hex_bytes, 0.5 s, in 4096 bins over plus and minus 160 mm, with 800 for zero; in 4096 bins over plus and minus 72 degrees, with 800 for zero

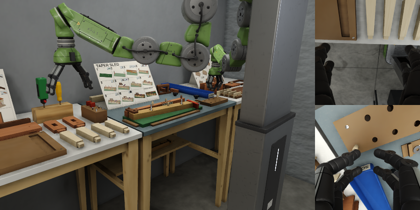R 399 348 1672, -1 100 -1, -92 -1 -40, 22, tips 18 -19 146, 18 19 146, -18 19 147, -18 -18 147. L -326 192 900, 0 100 0, 73 0 69, 126, tips 18 74 147, 18 -74 147, -18 -74 147, -18 74 147. Base. Camera 436, 0 27 96, 100 -1 0

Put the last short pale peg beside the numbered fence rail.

7C26B78A27F7800825D1780080080080080080080080080080080080080080A7FB800800800000800800800800800800800800800800800800800800800
